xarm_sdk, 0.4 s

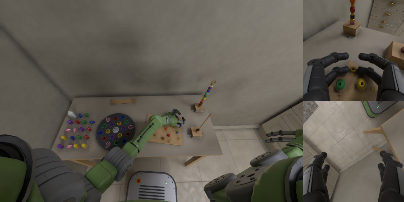R 300 -634 219, 0 0 -100, 51 86 0, 126, tips 18 -74 147, 18 74 147, -18 74 147, -18 -74 147. L 530 -185 32, 44 -73 -53, -86 -52 0, 20, tips 18 18 130, 18 -18 131, -18 -18 131, -18 18 131. Base. Camera 106 1 811, 58 4 -81, 6 -100 0
right.set_servo_cartesian([300.1, -633.9, 219.0, -180.0, -0.1, 149.1])
right.set_gripper_position(850)
right.move_thumb(18.4, -73.8, 146.7)
right.move_index(18.4, 73.7, 146.7)
right.move_middle(-18.4, 73.7, 146.7)
right.move_ring(-18.4, -73.7, 146.7)
left.set_servo_cartesian([530.0, -184.9, 32.0, 179.8, -58.0, -58.6])
left.set_gripper_position(137)
left.move_thumb(18.3, 18.1, 130.4)
left.move_index(18.4, -18.2, 130.6)
left.move_middle(-18.4, -18.0, 130.7)
left.move_ring(-18.4, 18.0, 130.8)
base.move(0.0, 0.0, 0.0)

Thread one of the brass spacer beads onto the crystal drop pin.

right.set_servo_cartesian([299.8, -633.8, 219.3, -179.9, -0.1, 149.1])
left.set_servo_cartesian([529.9, -184.8, 27.1, 179.8, -58.0, -58.6])
left.set_gripper_position(98)
left.move_thumb(18.3, 14.1, 130.4)
left.move_index(18.4, -14.2, 130.6)
left.move_middle(-18.4, -13.8, 130.6)
left.move_ring(-18.4, 14.0, 130.7)
base.move(-0.1, 0.0, 0.0)
